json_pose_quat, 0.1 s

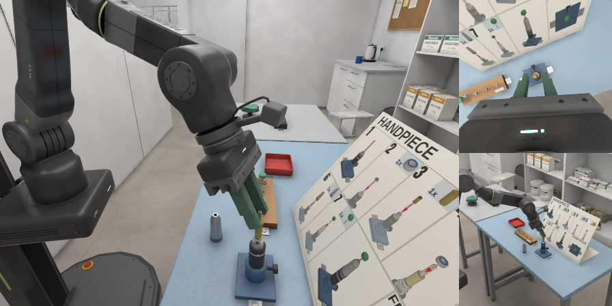R 570 -387 1002, 37 -22 -90, -52 -86 0, 28. Camera 486 -666 1254, 13 88 -45, 99 -15 0
{"arm": {"position": [0.570, -0.387, 1.002], "rotation": [0.059, 0.939, -0.263, 0.214], "gripper": 0.028}}

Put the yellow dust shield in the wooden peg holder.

{"arm": {"position": [0.571, -0.387, 0.999], "rotation": [0.059, 0.939, -0.262, 0.214]}}
